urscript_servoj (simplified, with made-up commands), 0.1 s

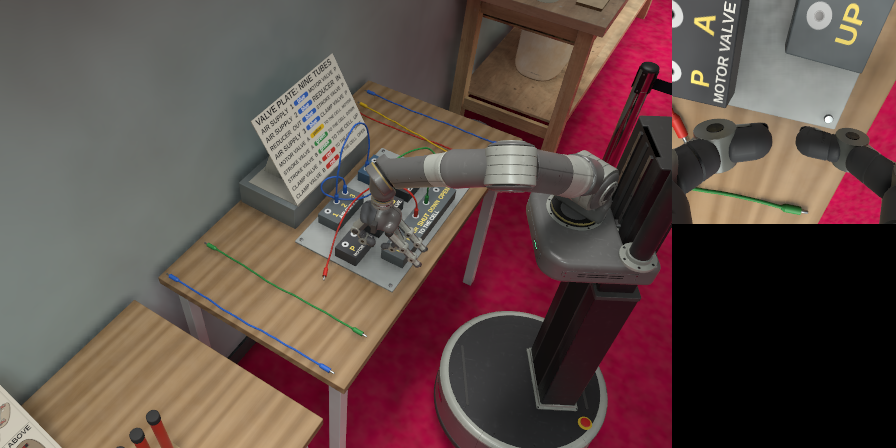R joints -43 54 -57 112 45 61 135, 564 -6 954, 1 2 -100, -95 32 0, 16, tips 0 -20 157, 30 125 157, 0 18 160, -30 125 157. Torso joints 862. Base. Camera 625 1178 2344, 3 -67 -74, -100 -5 0
servoj([-0.7550, 0.9345, -0.9969, 1.9490, 0.7816, 1.0572, 2.3542])
rq_move(229)
set_thumb([0.000, -0.020, 0.157])
set_index([0.030, 0.125, 0.157])
set_middle([0.000, 0.018, 0.160])
set_ring([-0.030, 0.125, 0.157])
set_torso([0.862])
set_base([0.000, 0.000, 0.0000])

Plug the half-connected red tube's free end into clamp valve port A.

servoj([-0.7530, 0.9373, -0.9961, 1.9446, 0.7776, 1.0617, 2.3561])
rq_move(228)
set_index([0.030, 0.124, 0.156])
set_middle([0.000, 0.018, 0.159])
set_ring([-0.030, 0.126, 0.157])
set_base([0.050, 0.000, -0.0010])
